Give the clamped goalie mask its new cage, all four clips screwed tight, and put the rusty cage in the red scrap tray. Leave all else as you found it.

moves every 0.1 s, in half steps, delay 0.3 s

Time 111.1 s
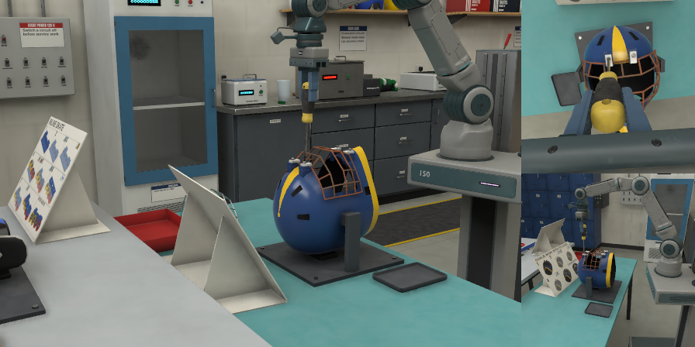C512 R528533623500600501436499577031e601461671

R496508501502388499500
R493508501502388499500
R493508501502386499500
R494508499502386499500
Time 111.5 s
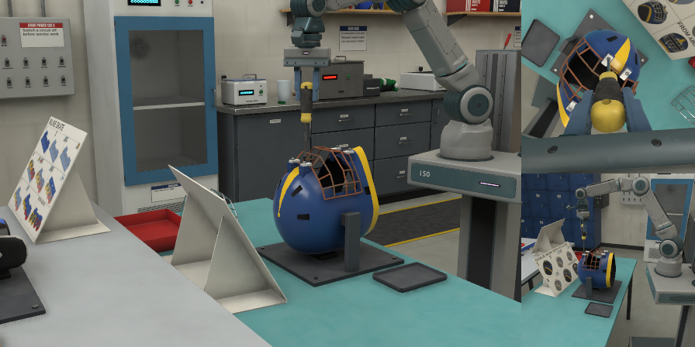C512 R527533624499600500400499497031e598462675

R494508499502388499500e475516523
R493508498502388499500
R494508499500388497500
R496508498502396499500
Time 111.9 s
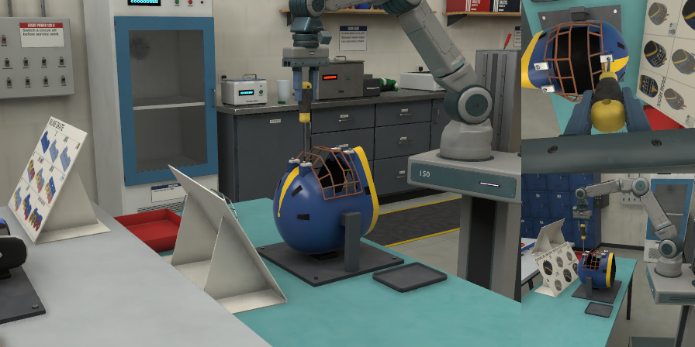C512 R526533624499600501434500425031e594465679

R497508497502432499500
hold
R498508501
R500508503500498500500
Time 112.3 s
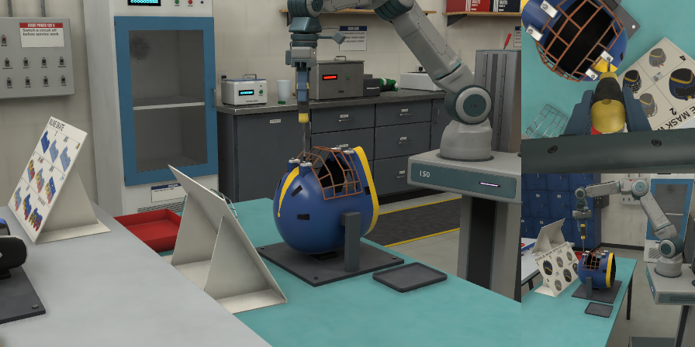C512 R525532623499600500495500400031e591467682

hold
R498506501502498499506
R500498500
R503486497
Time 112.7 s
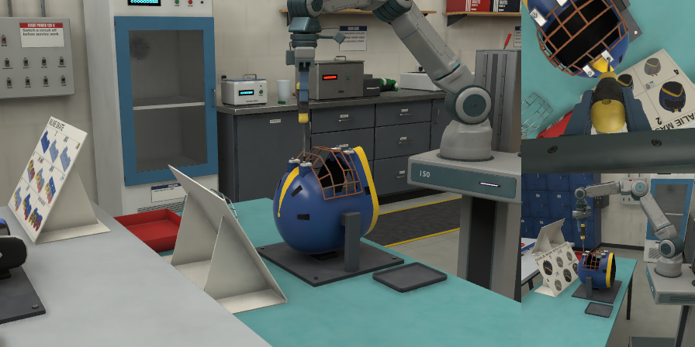C512 R525532623499600499497499400031e591467682

R520464481502502506500
R538454458503506510500
R551484442506508513500
R553526438507508518500
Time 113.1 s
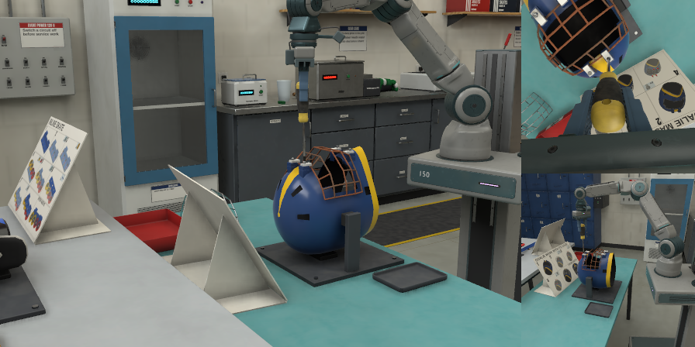C512 R525531623500600500497500400031e592466681

R555568431508510522500
R564594423508514525500
R564602423505512525500
R557598431504510523500
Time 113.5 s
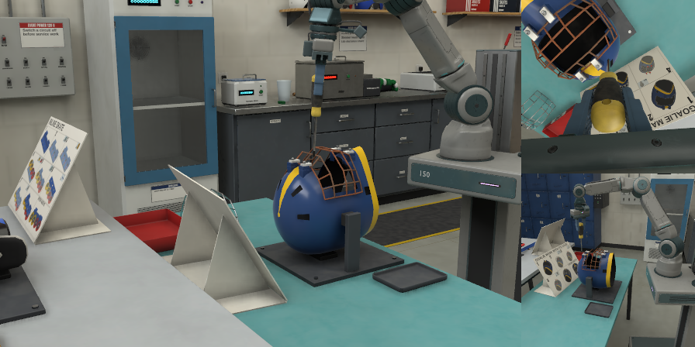C512 R535531611488599505491504400031e599462674

R553594438505510522500e498522434
R553594438505512522500
R553594435502512522500
R553592435502510522500
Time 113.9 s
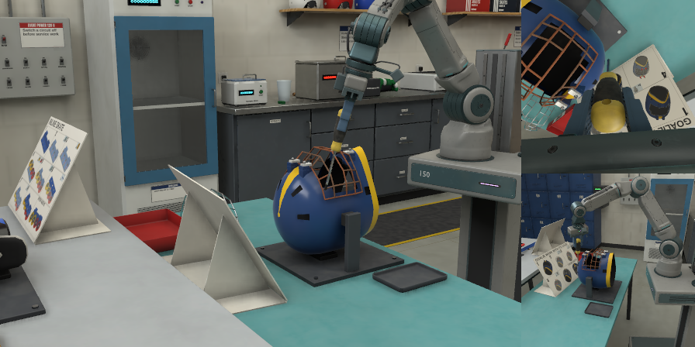C512 R549552595472595512481507402031e601464660

R554592437502510522500
R554592437502510522500
R554592437502510524500
R554592437502510524500
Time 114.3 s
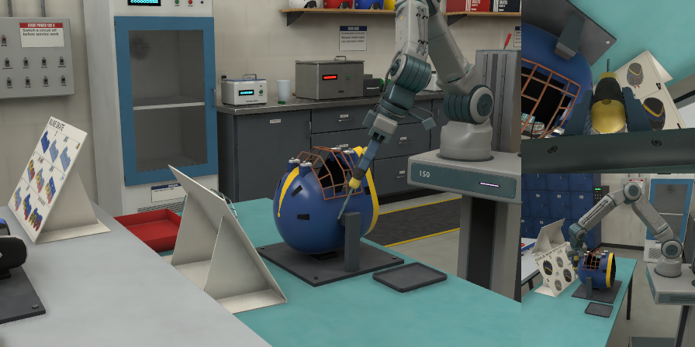C512 R561575580457588519471506404031e602473641

R554592437501508523500
R551590439501508520500e532592411
R537584457500506516500e525586430
R521576475501504510500e517570452
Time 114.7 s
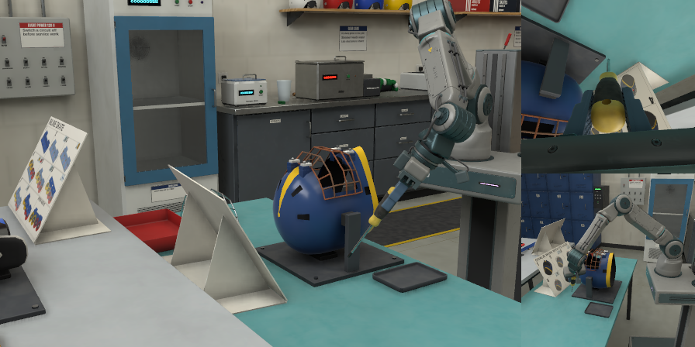C512 R571592569446580524464503407031e608489619

R509554490
R505534496
R507526499
R515528496
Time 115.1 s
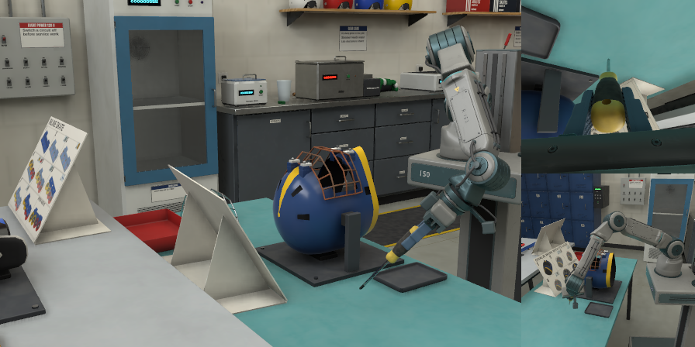C512 R578610561439574527461500408031e612505608

R528540487
R538556484
R538566484
R537570485
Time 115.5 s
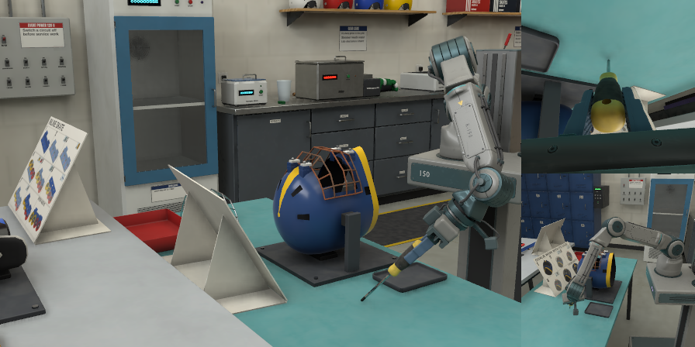C512 R580616560438574527461500408032e614510605

R529570489
R521566491
R513558494e502550490
R509548495
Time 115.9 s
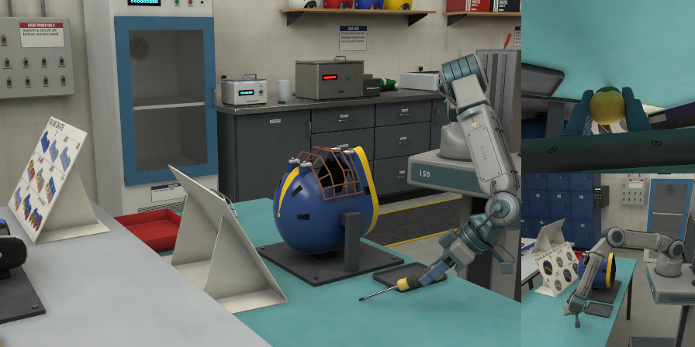C512 R588629556438573527460500408032e619522599

R504528499
hold
R500500500
hold
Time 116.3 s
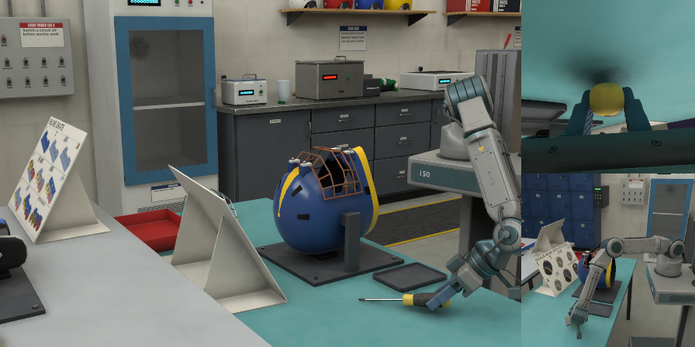C512 R591641555438574527460500408032e620531597

R500502500499500498510
R500502500499500498508
hold
hold
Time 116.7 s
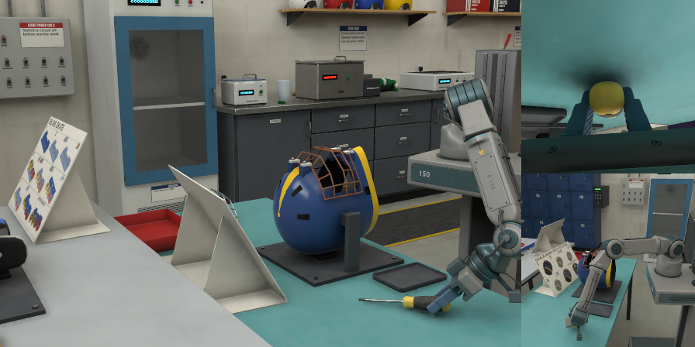C512 R591641555438574527460500408032e620531597

R500496500500500500506
R504482499
R510464497
R511434501497502500500
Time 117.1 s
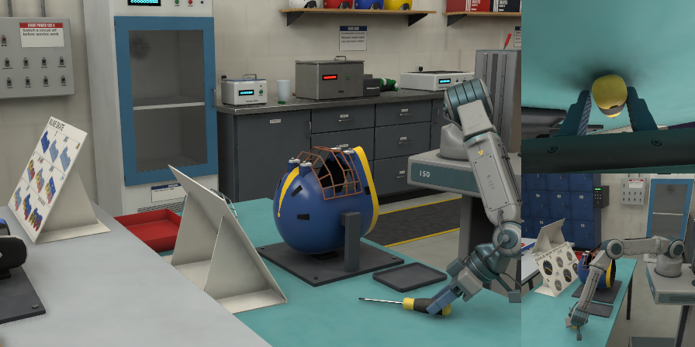C512 R591641555439574527460500408046e620531598

R507412512492510499475
R490408542475526498500
R474418569463540497500e453380562
R462422586458548496500
